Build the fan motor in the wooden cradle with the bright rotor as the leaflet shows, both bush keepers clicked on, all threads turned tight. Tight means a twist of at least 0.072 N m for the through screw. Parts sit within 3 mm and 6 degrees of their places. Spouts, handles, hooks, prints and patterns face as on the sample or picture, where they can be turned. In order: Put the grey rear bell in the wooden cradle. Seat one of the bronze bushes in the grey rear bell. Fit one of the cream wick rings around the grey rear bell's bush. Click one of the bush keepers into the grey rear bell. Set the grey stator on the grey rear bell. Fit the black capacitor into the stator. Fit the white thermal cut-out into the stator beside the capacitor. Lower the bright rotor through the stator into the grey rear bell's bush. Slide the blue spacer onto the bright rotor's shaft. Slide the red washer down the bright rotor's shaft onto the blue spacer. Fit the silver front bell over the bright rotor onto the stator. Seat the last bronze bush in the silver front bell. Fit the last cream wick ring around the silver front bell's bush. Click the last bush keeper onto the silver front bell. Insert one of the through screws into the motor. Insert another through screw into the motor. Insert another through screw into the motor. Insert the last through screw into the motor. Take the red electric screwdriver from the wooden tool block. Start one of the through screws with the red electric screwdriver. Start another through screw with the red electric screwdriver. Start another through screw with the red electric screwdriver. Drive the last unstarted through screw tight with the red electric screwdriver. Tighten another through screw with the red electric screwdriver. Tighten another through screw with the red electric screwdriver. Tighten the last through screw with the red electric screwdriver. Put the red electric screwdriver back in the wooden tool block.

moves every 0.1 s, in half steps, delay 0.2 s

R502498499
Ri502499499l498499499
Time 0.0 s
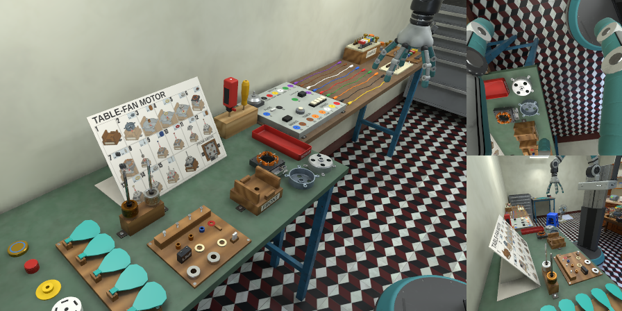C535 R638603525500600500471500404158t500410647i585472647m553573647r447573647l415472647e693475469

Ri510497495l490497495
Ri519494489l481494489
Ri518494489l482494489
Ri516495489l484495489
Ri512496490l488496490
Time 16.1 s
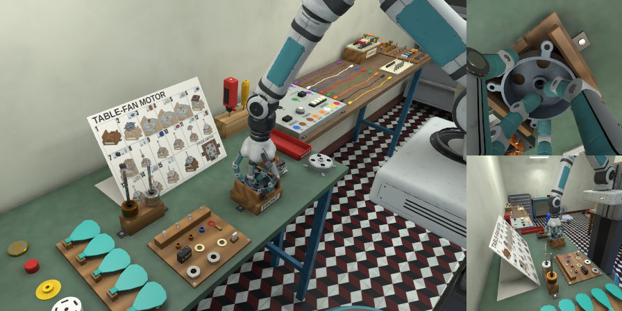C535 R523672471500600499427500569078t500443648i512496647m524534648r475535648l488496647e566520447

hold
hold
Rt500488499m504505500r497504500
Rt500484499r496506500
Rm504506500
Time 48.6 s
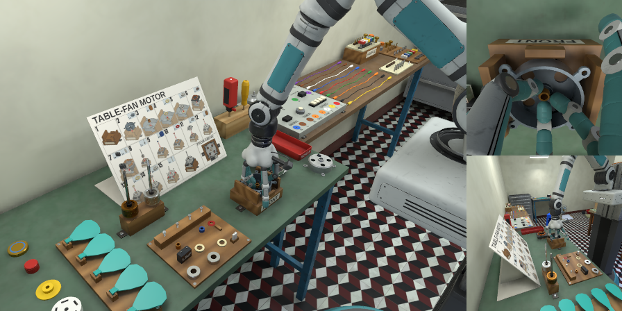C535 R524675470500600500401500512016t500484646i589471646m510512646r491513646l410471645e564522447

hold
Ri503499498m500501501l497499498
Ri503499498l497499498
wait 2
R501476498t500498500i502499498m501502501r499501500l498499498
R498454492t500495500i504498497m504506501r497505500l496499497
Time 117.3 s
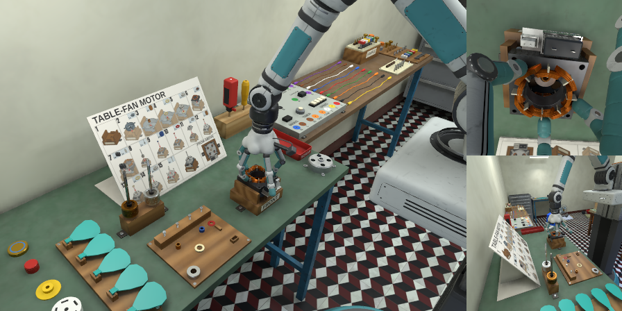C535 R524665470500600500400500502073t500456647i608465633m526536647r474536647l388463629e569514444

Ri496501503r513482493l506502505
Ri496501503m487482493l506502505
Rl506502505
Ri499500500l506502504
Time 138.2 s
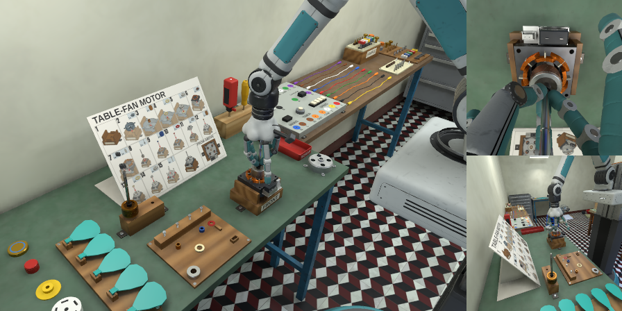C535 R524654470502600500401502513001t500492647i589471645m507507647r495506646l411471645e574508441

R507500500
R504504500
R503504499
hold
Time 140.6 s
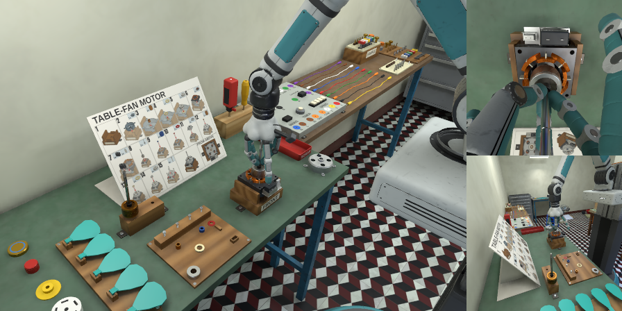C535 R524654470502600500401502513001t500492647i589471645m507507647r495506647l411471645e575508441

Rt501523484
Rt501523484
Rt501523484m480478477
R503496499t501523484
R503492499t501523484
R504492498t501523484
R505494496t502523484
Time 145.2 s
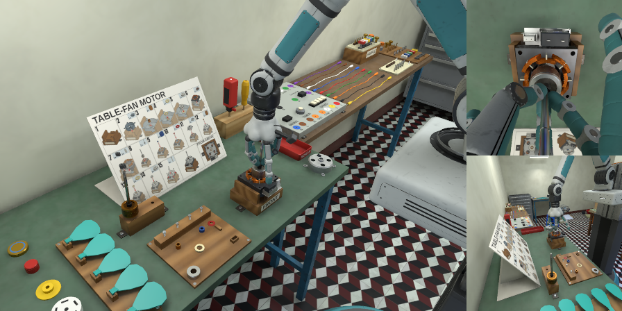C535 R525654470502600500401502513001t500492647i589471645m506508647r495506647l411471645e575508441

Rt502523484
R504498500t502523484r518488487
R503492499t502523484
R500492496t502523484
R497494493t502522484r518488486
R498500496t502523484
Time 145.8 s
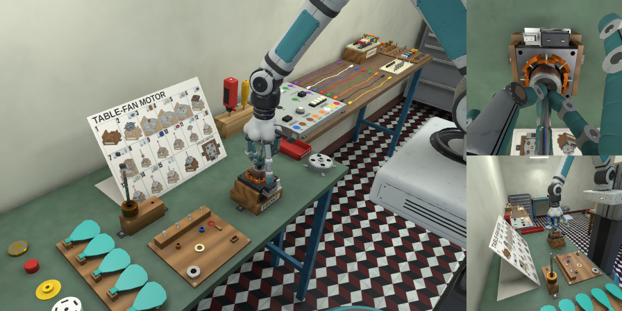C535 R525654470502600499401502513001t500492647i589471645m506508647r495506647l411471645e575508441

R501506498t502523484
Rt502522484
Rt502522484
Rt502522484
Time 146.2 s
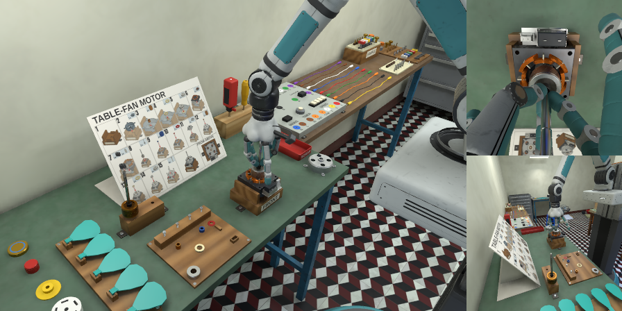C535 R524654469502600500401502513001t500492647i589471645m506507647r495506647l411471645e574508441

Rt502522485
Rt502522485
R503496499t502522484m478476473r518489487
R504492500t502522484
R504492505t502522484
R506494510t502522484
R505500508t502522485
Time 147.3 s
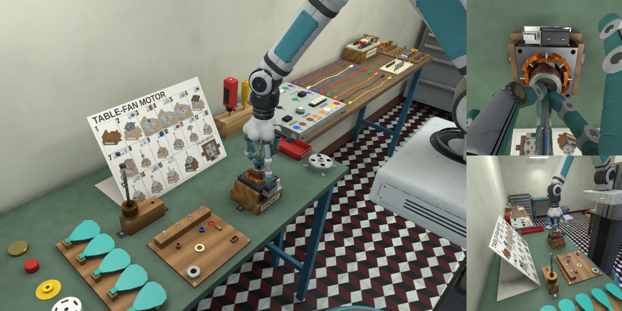C535 R524654471502600499401502513001t500492647i589471645m506507647r495506647l411471645e574508441

Rt502522484
Rt502522485
R504496500t502522485m478475473
R504492500t502522485
R505492496t502522485
R505494491t502522485
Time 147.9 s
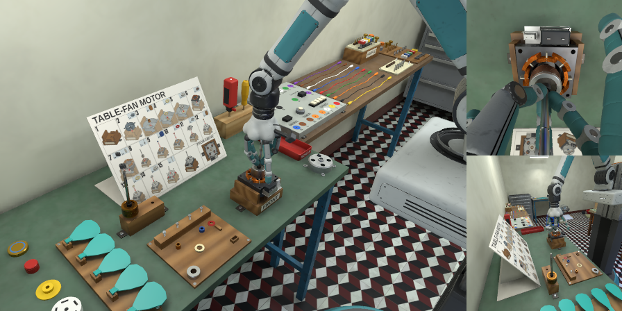C535 R524654471502600499401502513001t500491647i589471645m506507647r495506647l411471645e575508441

R504500493t502522484r517489487
R504504498t502522484
R503504499t502522484
Rt502522485
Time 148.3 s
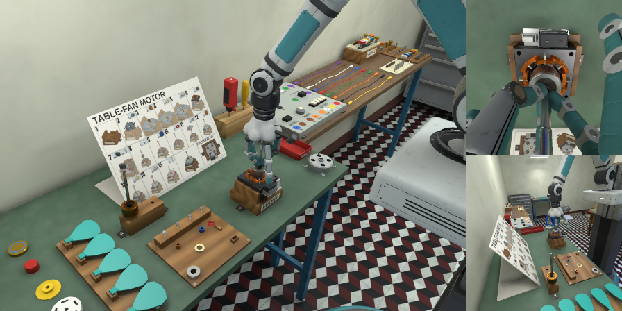C535 R525654470502600500401502513001t500492647i589471645m506507647r495506647l411471645e575508441

Rt502522485
Rt502522485
Rt502522485
R504496500500500500500t502522485
R504492500t502522485m478475472
R500492500t502522485
R495494501t502522485
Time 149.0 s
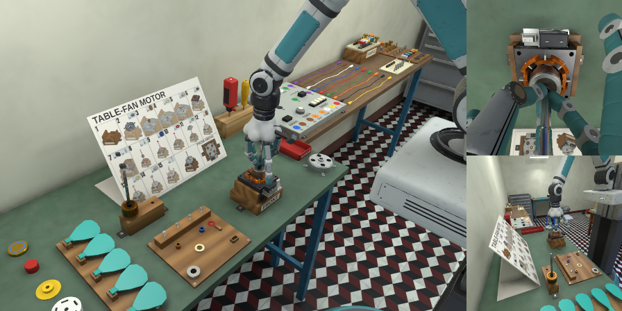C535 R525654470502600500401502513001t500492647i589471645m506507647r495506647l411471645e575508441

R495500501t502522485
R499506502t502522485r517489488
Rt502523485
Rt502523484r517490488
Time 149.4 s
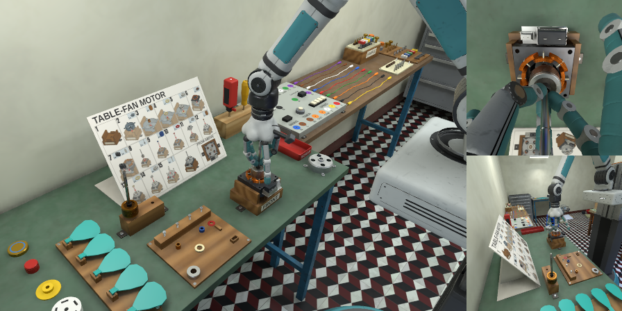C535 R524654470502600500401502513001t500491647i589471645m506507647r495506647l411471645e574508441

Rt502523484
Rt502523484
Rt502523484
R503496499t502523484
R504492500t502523484
R506492501t502523484
R506494501t502523484
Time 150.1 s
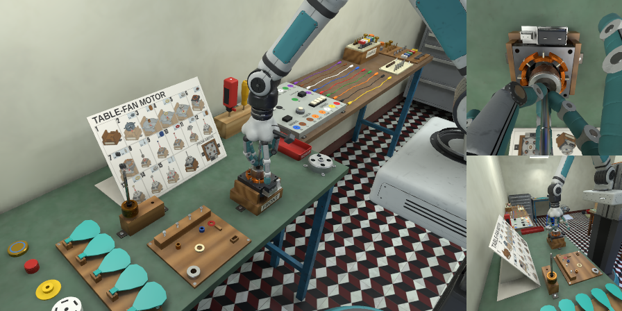C535 R524654470502600500401502513001t500491647i589471645m506507647r495506647l411471645e574509441

R507500500t502523484
R504504500t502523484
Rt502523484
R502500501t502523484
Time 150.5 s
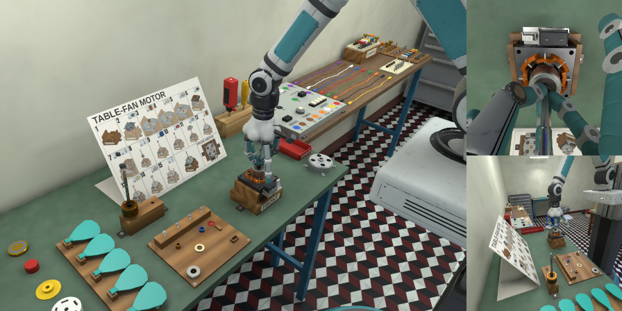C535 R524654470502600500401502513001t500491647i589471645m506507647r495506647l411471645e575508441

Rt502523484
Rt502523484
Rt502523484
R503500499t502523484
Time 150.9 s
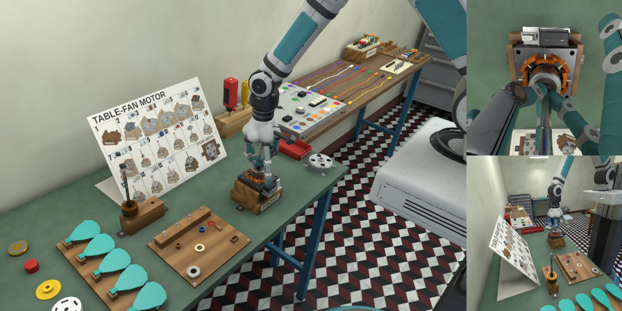C535 R524655470502600500401502513001t500491647i589471645m506507647r495506647l411471645e574509441

R503504499t502523484
R503506499t502523484
R503508499t502523484
R504508500t502523484
R504506500t502523484r517490489
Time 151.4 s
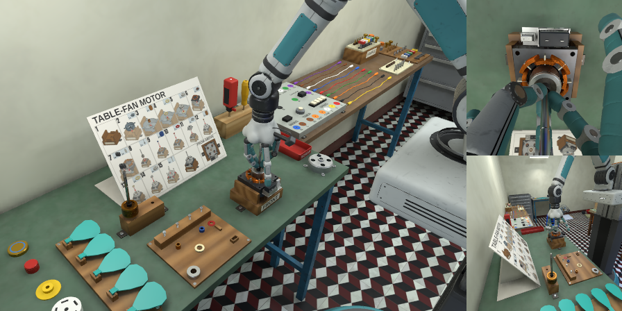C535 R524656470502600500401502513001t500491647i589471645m506507647r495506647l411471645e573509442

R502506501t502523484m478474472
R502506501t502523484
R503508499t502523484r517490488
R503508499t502523484
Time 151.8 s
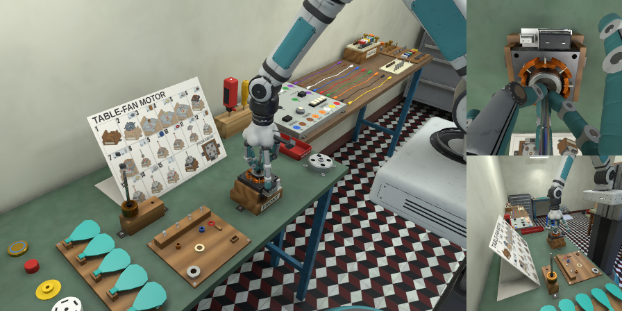C535 R524659470502600500401502513001t500491647i589471645m506507647r495506647l411471645e572511442

R503506499t502523484
R502504501t502523484
R503502499t502523484
Rt502523484
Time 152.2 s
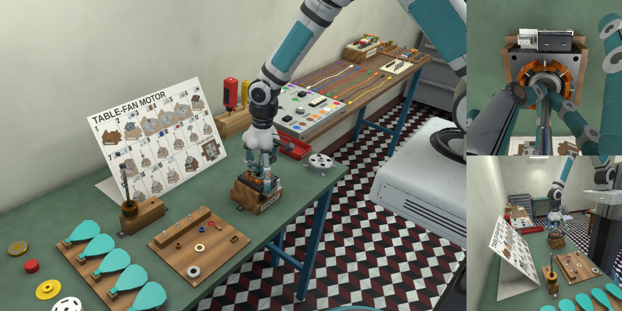C535 R524661470502600500401502513001t500491647i589471645m506507647r495506647l411471645e571512443

Rt502523484m478475472
Rt502523484
R503500502t502518489m482480480r513492492
Rt501506497m493493495r505497498
Rt500499500m500501500r500501500
R503500499r500501500
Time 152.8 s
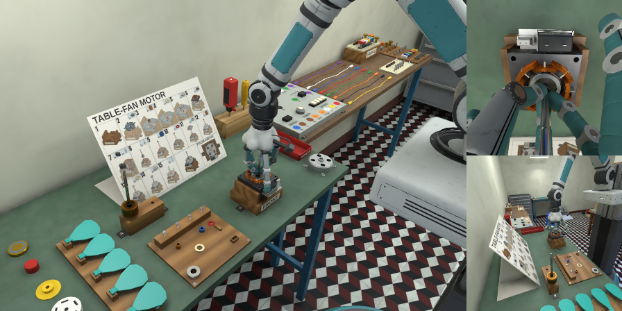C535 R524662470502600500401502513001t500491647i589471645m506507647r495506647l411471645e570513443

Rt500499499m500500499r500501499
R503500499m500500499r500501499
Rt500497499m501502499r499502499
Rt500494499i508498496m503505499r496506499l492497496
Rt500492500i513496492m505508499r495508500l487496492
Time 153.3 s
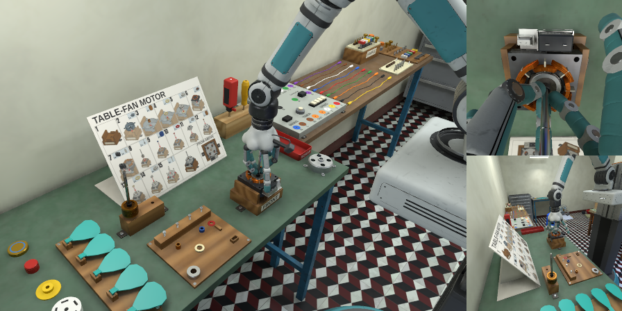C535 R524661470502600500401502513006t500489647i589471645m508509647r493508647l411471645e570513443

Rt500495500i515495491m503505500r497506500l482494489
Ri513496491l485495489
Ri512496491m499500501l489496491
Rl493498494
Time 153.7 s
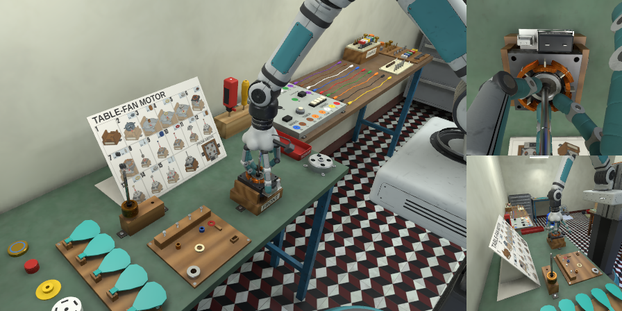C535 R524661470502600500401502513021t500482647i602467638m511515646r489514646l397467637e570513443

Ri506498495m499499500
hold
Rl499499499
hold
R503496499t500499500m501501500r499501500
R503474499
R502448501
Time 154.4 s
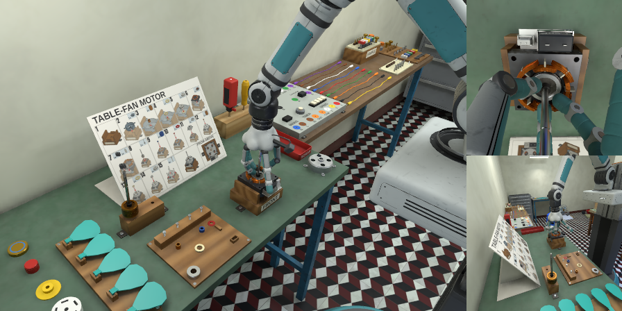C535 R524661470502600500401502513020t500482647i612464630m510515647r489515646l387463629e570513443

R503420499
R500406496500498500500
R482418483500486500500
R466448468500472500500
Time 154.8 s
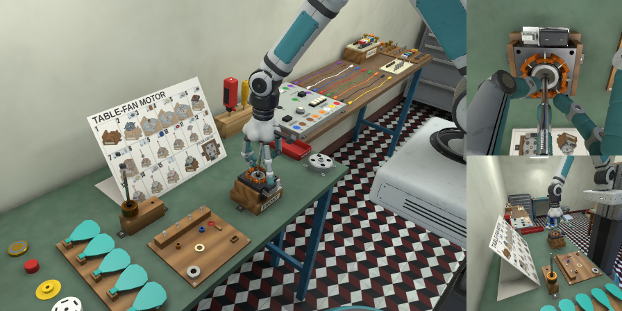C535 R524652470502600500401502513023t500481647i612464630m511516647r489516646l387463629e576507440

R452494452500456500500
R444532446500444500500
R442552442497442501500
R441556439497442501500
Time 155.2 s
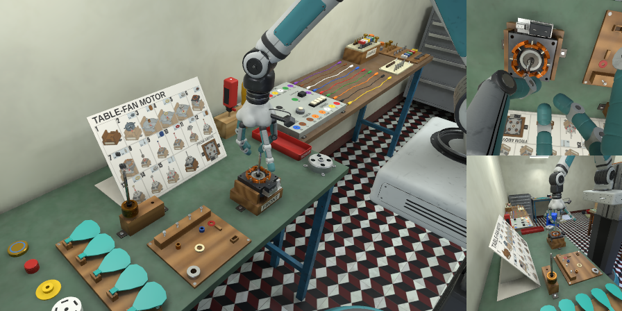C535 R517641464502600501400502493023t500481647i612464630m511516647r489516646l387463629e578503434

R441558439499442502500
R439560438501442503500
R439560438499444502500
R439558438499444502500
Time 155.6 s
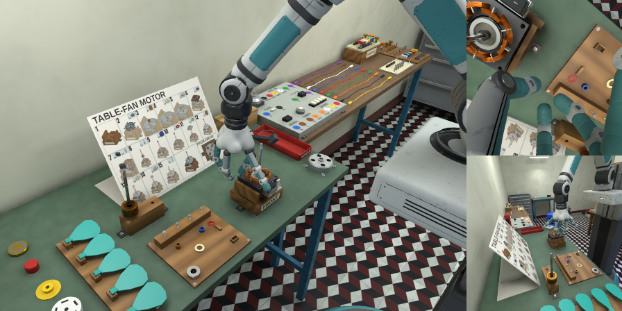C535 R504653451502600501413502451023t500481647i612464630m511516647r489516646l387463629e565512431

R442556442498446503500
R446552447498448503500
R457542455499458502500
R470530468499470502500
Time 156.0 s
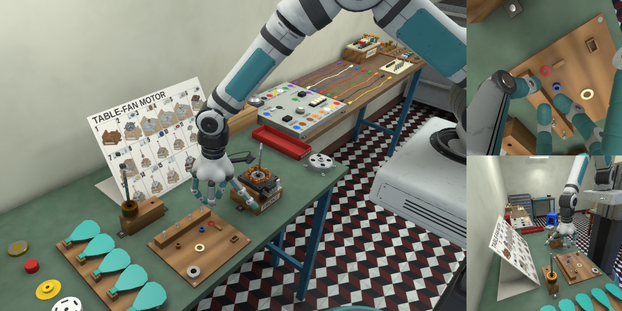C535 R490666437501600501440501420023t500481647i612464630m511516647r489516646l387463629e554525425

R486514485
R498502496499496502500
hold
hold
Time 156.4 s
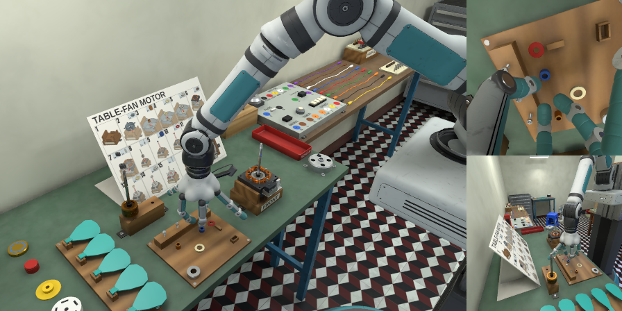C535 R483674430501600500461501408023t500481647i612464630m511516647r489516646l387463629e548533422

R508516502
R512532503
R512540503
R506536501
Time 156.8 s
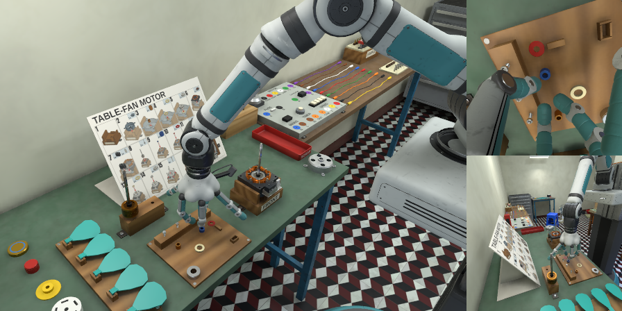C535 R483675430500600500461500408023t500481647i612464630m511516647r489516646l387463629e548534422

R504528500
R503518502
R502508501
hold
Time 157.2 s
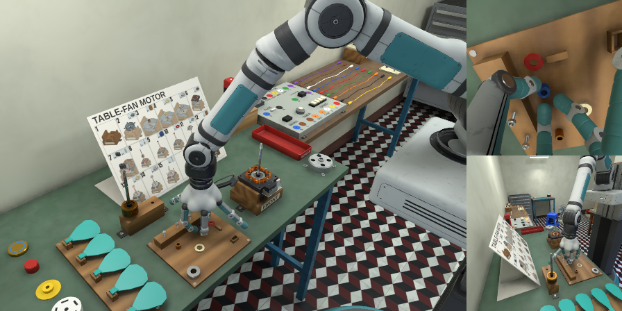C535 R484683431500600500461500408023t500481647i612464630m511516647r489516646l387463629e546539422

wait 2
Rt500503500m498497500r502498500
Rt500505500m497496500r503496500
Rt500505500m497496500
Rt500505500m497496500r503496500
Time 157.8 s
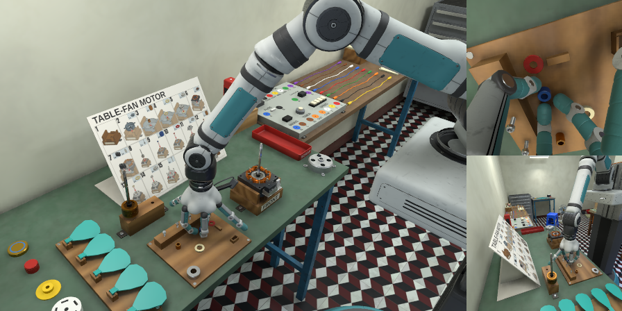C535 R484684431500600500461500408022t500481647i612464630m511515647r489516646l387463629e545540423

Rt500505500m497495500r503496500
Rt500501500m499499500r503496500
Rt500504497m497497497r502497497l501501501
R504500500t500508495i498501502m495494495r504494496l504502504
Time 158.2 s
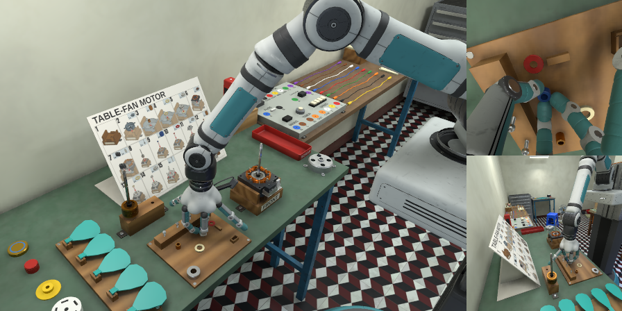C535 R484684431500600500461500408013t500486647i612464630m509512648r491512647l387463629e545540423

Rt500512493i494502505m493491494r505493494l506502505
Ri492503507m494492495l506502505
Rt500510494i492503506l506502505
Ri495502504l506502505
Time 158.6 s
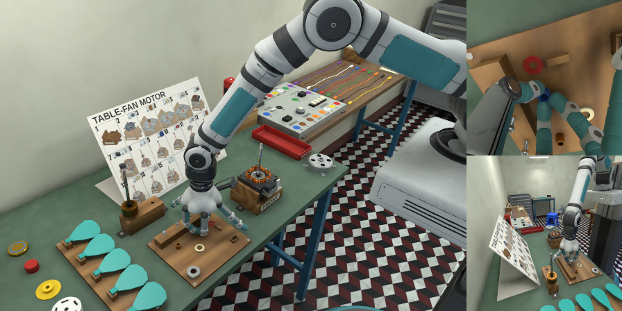C535 R484684431500600500461500408011t500487646i610464632m508511647r492511647l390464632e545540423

Rl506502505
Rr506493495l506502504
Ri500499500l505502504
R507486504
